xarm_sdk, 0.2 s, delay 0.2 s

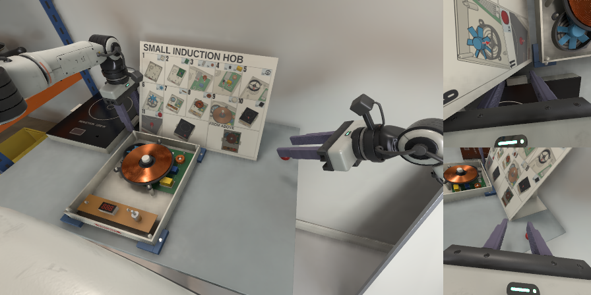R 537 -4 111, 31 70 -64, 91 -41 0, 50. L 542 529 22, -1 0 -100, -100 -10 1, 64. Base. Head 22 48. Camera 143 30 497, 62 25 -74, 37 -93 0
right.set_servo_cartesian([537.0, -4.4, 110.7, 179.9, -49.8, 66.0])
right.set_gripper_position(332)
left.set_servo_cartesian([541.8, 528.8, 21.6, 179.6, -0.2, -84.3])
left.set_gripper_position(425)
base.move(0.0, 0.0, 0.0)
head.move(22.0, 48.0)

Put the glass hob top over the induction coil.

right.set_servo_cartesian([537.1, -4.8, 110.5, 179.9, -49.8, 65.9])
left.set_servo_cartesian([542.0, 531.4, 14.3, 179.9, -0.1, -84.3])
